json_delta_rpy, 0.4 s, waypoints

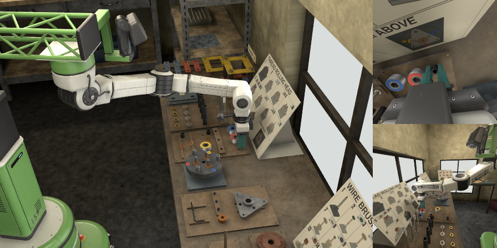R 863 280 830, 0 0 -100, 20 -98 0, 17. Base. Camera 944 -1156 1962, -17 80 -58, 98 18 -5

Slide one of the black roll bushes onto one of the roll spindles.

{"arm": {"position": {"x": -11.3, "y": -22.3, "z": 43.4}, "grip": 0.00}, "base": {"forward": 0.1, "left": 0.0, "turn_left": 0.0}}
